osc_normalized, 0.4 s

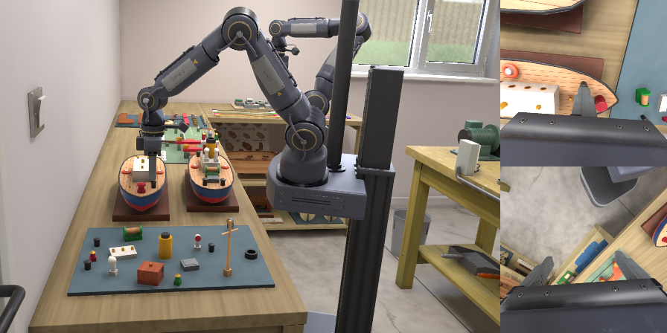R 228 -420 325, 0 1 -100, 43 90 1, 110. L 484 289 123, 0 0 -100, -35 94 0, 0. Base. Camera 4 1571 563, 15 -95 -28, -98 -17 6

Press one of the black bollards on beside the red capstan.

[0.000, 0.000, 0.000, 0.000, 0.000, 0.000, -1.00, -0.004, -0.005, -0.057, -0.013, 0.005, 0.000, 1.00, 0.000, 0.000, 0.000]
